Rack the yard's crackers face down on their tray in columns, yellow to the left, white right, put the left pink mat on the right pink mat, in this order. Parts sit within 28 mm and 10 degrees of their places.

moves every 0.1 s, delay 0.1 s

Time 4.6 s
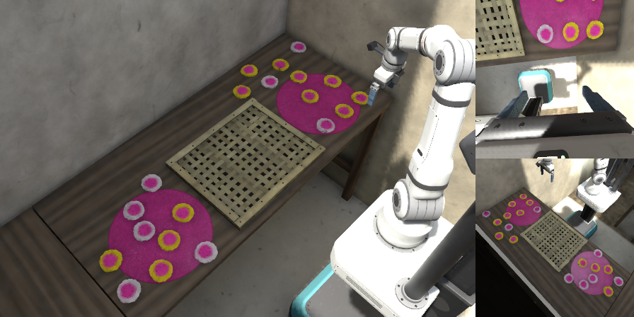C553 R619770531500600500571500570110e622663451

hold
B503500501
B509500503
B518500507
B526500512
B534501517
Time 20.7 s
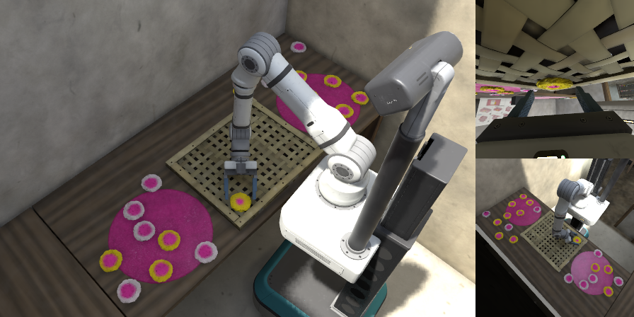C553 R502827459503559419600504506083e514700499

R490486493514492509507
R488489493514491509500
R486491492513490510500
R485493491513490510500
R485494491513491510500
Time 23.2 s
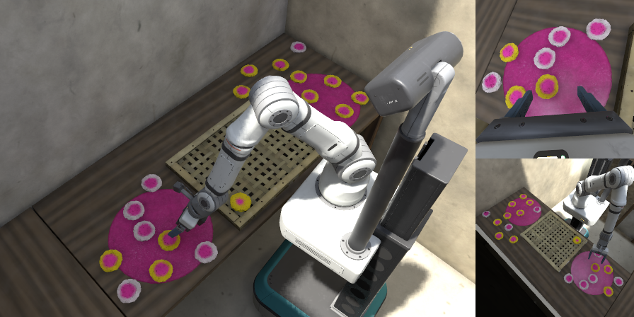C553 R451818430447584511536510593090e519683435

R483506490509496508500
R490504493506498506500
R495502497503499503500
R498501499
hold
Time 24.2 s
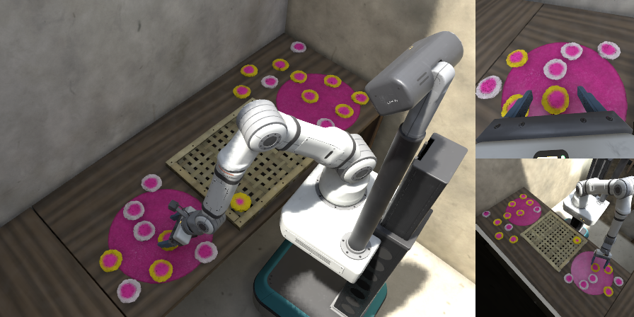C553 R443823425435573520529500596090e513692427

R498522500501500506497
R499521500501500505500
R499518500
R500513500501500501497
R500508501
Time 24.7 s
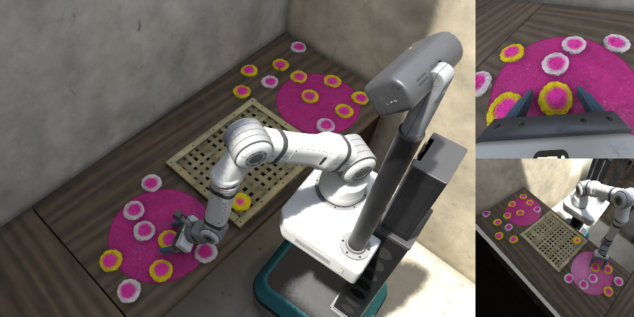C553 R442834425430568521529500596084e506702422

hold
hold
R500499500500500500497
hold
R500500500500500500497
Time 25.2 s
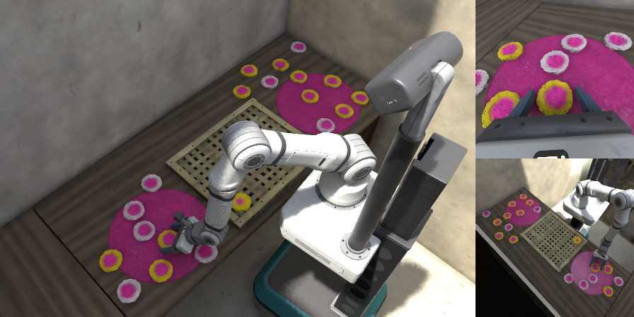C553 R442835425430568521529500596081e505704422

hold
R500500500500500500497
hold
R501500500500500500497
hold
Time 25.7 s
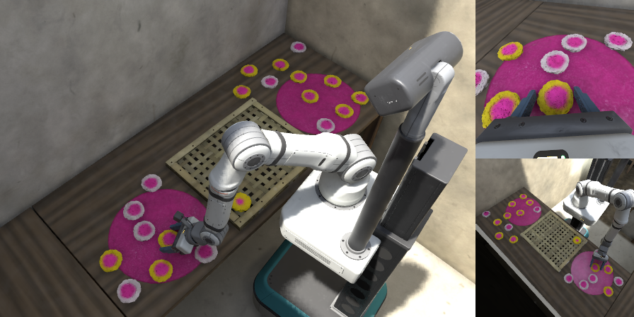C553 R442835425430568521529500596074e505705422

R500499500500500499497
R500495500498500499500
R500489500496501499500
R503478502492503497500
R505468505488505494500
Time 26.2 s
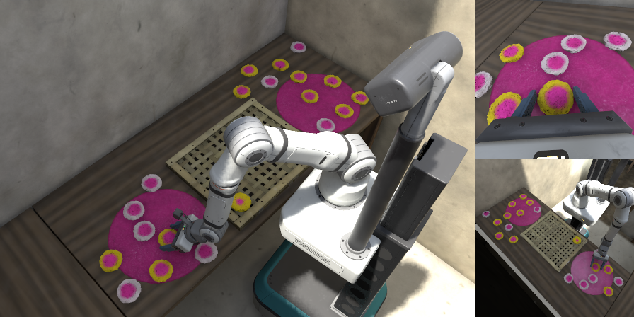C553 R442832425431570519530503595073e506702423

R510466509486506491500
R514471512485507490500
R516478514485507489500
R517483516486507489500
R519487518486508488500
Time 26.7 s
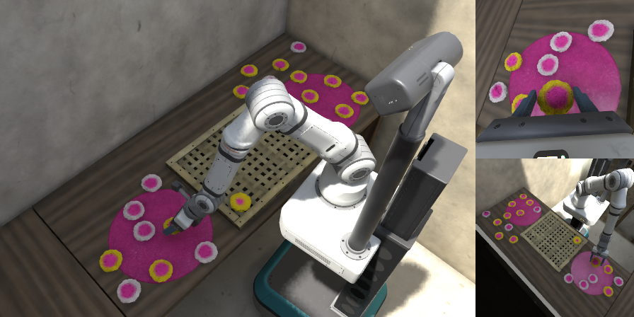C553 R448817431446584507543521588073e518684436

R520490518486508488500
R519492518486508488500
R519495518487508488500
R519497518487509488500
R520498518487509488500
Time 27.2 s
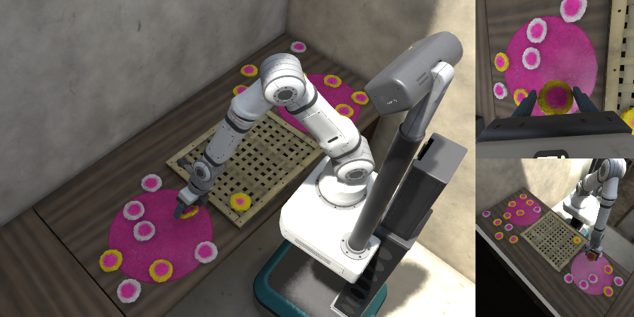C553 R457813439464593492559529575073e525677449

R519498517487509489500
R518499517487508489500
R518500516486508488500
R518500516486509488500
R517501516487509489500
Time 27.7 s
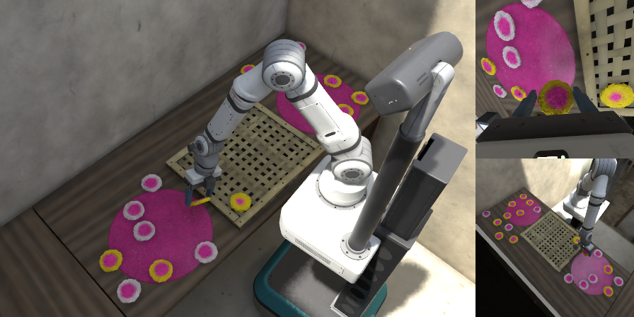C553 R468812449483594471578530554073e526676460

R517502515487509489500
R516502515486509489500
R515502515486509489500
R515504514486508489500
R515505513486508489500
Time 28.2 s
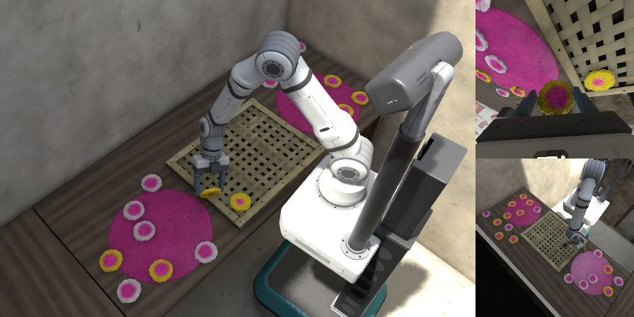C553 R477813458495587450591524533073e523679472

R514505513485508490500
R514506513485508490500
R513508512485508490500
R512509511485508490500
R511511510485507490500
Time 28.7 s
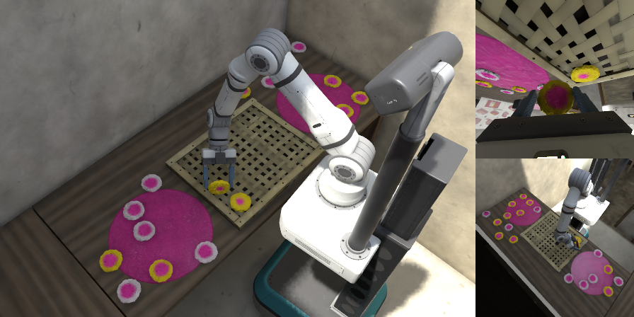C553 R483816464501572431598513515073e518688487

R509512509485506491500
R507510506488504493500
R504507503492503496500
R502504501496501498500
hold
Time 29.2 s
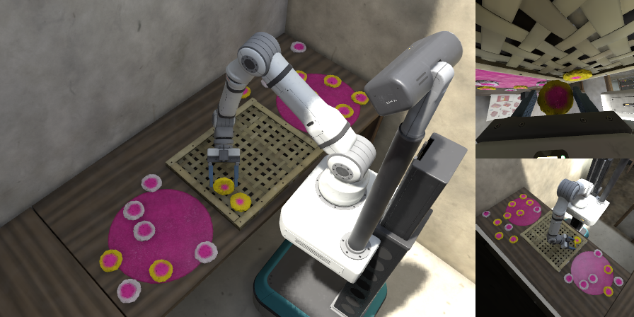C553 R488822468503553415600500503073e513701500

hold
hold
R501506500
R501511501
R500511505
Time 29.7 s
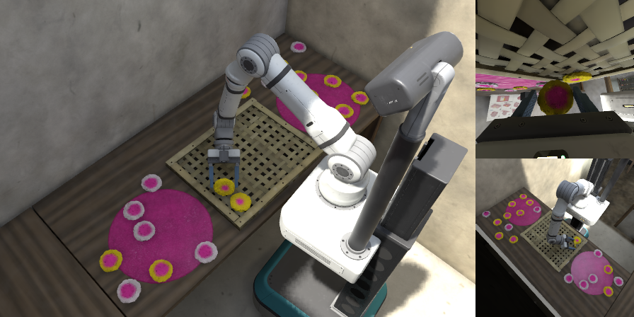C553 R488824468503553415600500504073e512703501

R500508509
R500506511
R500506511
R500508508
R500508504501500500509
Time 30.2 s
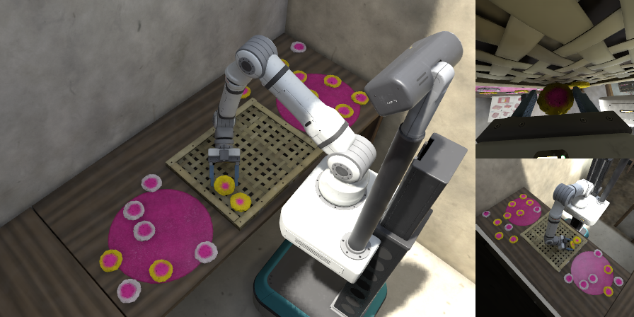C553 R488828473503553415600500504071e511708505

R500504501
R500501500500500500500
hold
R500499500
R500495500502500501500
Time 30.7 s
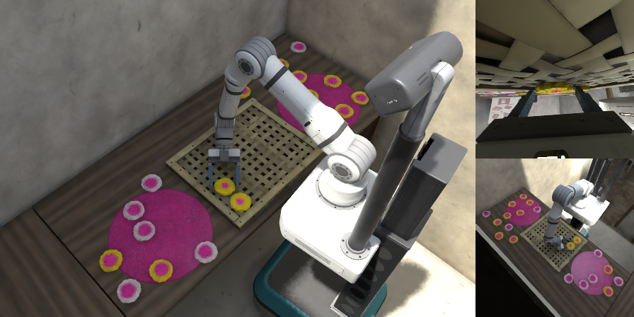C553 R488830473503553415600500504082e511709506

R499491499505499503500
R498486495509497506500
R495483491513495508500
R492483487514493509500
R490486484514492509508
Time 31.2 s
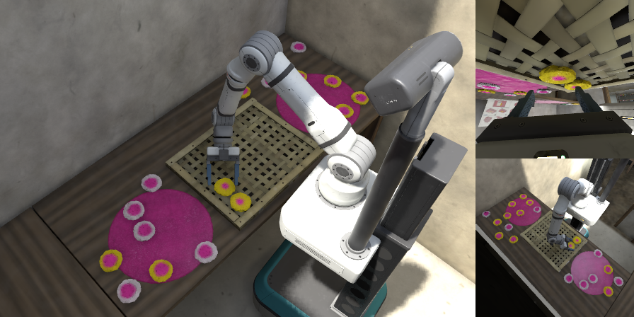C553 R486823471502565424599509510082e514699499

R488490482514491510500
R488492480513490510500
R488493480513490509500
R487494480512490509500
R486495479512489510500
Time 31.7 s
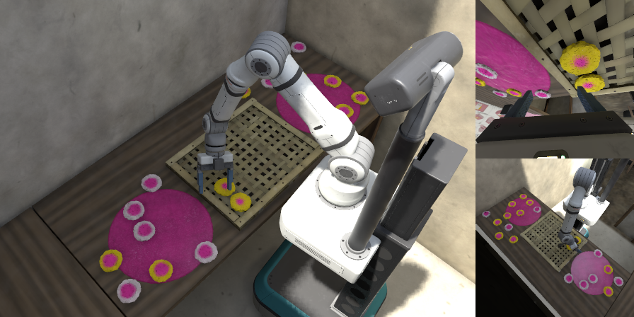C553 R480818461500582443593521531090e518687482

R486496479512489511500
R486497478512490511500
R486497478511490510500
R486497478511489510500
R486497478511489511500
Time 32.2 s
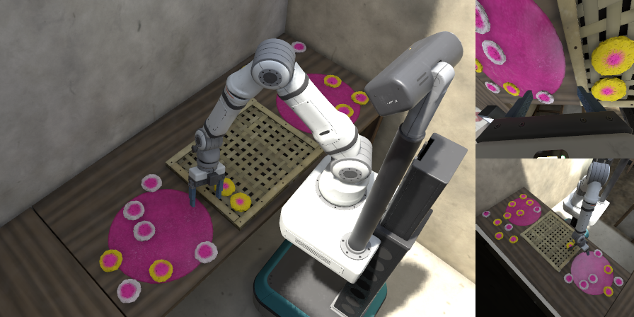C553 R472817449493592461580529553090e520680467

R485498477511489511500
R485498476511489511500
R484499476511490512500
R485499476511490512500
R484499475511490511500
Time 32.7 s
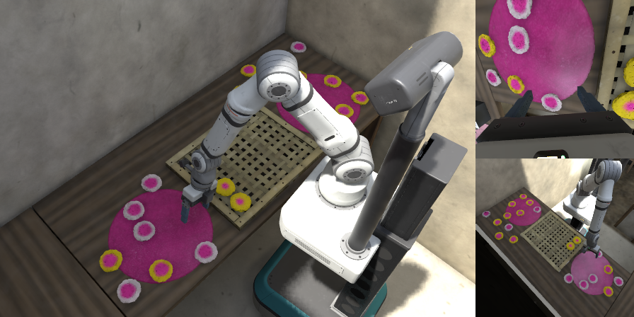C553 R465816437479595478560530574090e522678454

R483500475511490512500
R483500474511490512500
R484500474511490512500
R482500473511490512500
R482500473511490512500
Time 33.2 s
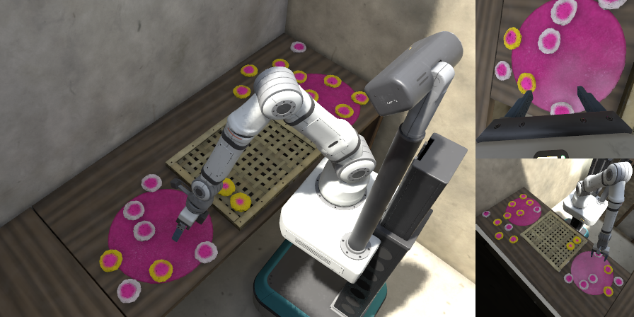C553 R456816423462592491539525589090e522679441

R482501473511491512500
R482501472511491513500
R482503472511492513500
R481503472511492513500
R482505473511492513500
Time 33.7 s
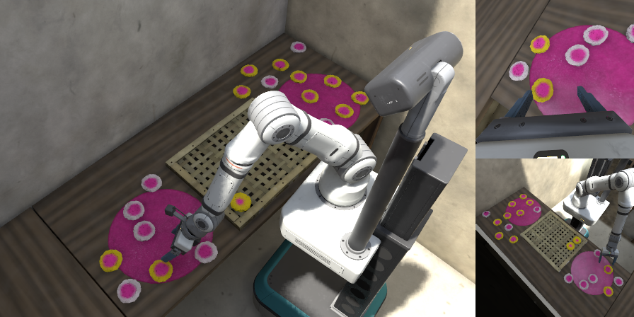C553 R447818408442582501519512598090e520685427

R484506475510493513500
R488505481508495510500
R493503488505497506500
R496501495502499503500
hold
